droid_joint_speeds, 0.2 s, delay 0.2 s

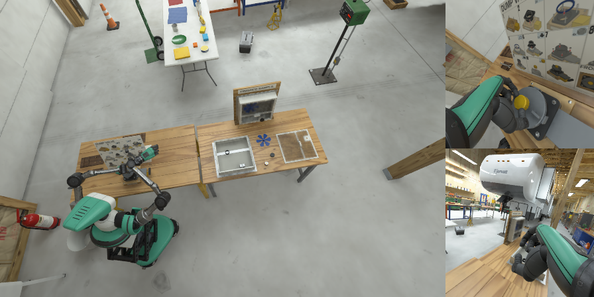R joints 143 53 -88 99 44 -99 90, 598 -324 423, 66 -18 -73, 38 -76 53, 8, tips 18 31 106, 18 64 108, 6 44 74, -9 41 66, -21 39 60. L joints 145 8 -113 92 110 -106 145, 484 30 137, 1 -1 -100, -26 -96 1, 17, tips 17 -24 107, 18 -68 108, 6 -45 63, -10 -42 56, -22 -42 51. Torso joints 153. Base. Camera -25 -989 1757, 44 10 -89, 10 -99 -7

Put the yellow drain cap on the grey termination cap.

[0.00, 0.00, 0.00, 0.00, 0.00, 0.00, 0.00, 0.91, 0.000, 0.000, 0.000, 0.000, 0.000, 0.000, 0.000, 0.000, 0.000, 0.000, 0.000, 0.000, 0.000, 0.000, 0.000, -0.02, 0.00, -0.01, 0.02, -0.01, 0.02, 0.03, 0.98, 0.000, 0.000, 0.000, 0.000, 0.000, 0.000, 0.000, 0.000, 0.000, 0.000, 0.000, 0.000, 0.000, 0.000, 0.000, 0.000, 0.000, 0.000, 0.00]
